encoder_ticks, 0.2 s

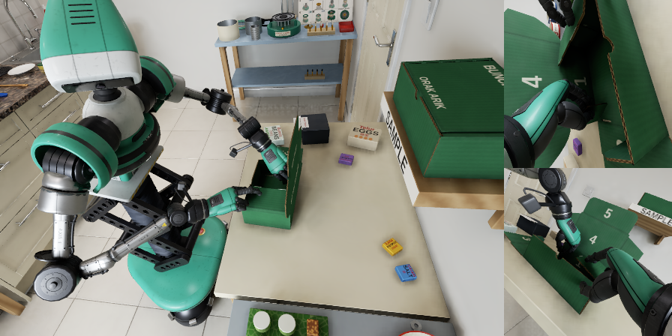R joints -1 46 -21 134 10 -24 35, 459 -82 77, 49 42 -76, 71 32 63, 54, tips 17 32 121, 27 96 127, 6 106 125, -10 40 66, -22 39 59. L joints 55 35 -56 107 31 -67 -15, 573 80 50, 44 34 -84, -47 87 11, 0, tips 15 -39 123, 24 -53 125, 6 -50 125, -10 -43 56, -22 -42 51. Torso joints 191. Base. Camera 681 -636 784, -23 69 -69, 97 20 -11
2038,2574,1804,3571,2162,1775,2445,54,17,32,121,27,96,127,6,106,125,-10,40,66,-22,39,59,2679,2446,1412,3265,2404,1281,1874,0,15,-39,123,24,-53,125,6,-50,125,-10,-43,56,-22,-42,51,191,0,0,2048

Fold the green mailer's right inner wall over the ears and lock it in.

2152,2626,1739,3572,2251,1658,2434,53,16,32,121,27,95,127,6,106,125,-10,40,66,-21,39,59,2677,2443,1408,3261,2404,1282,1874,0,19,-71,106,21,-42,120,5,-35,116,-10,-43,55,-21,-41,51,191,0,0,2048
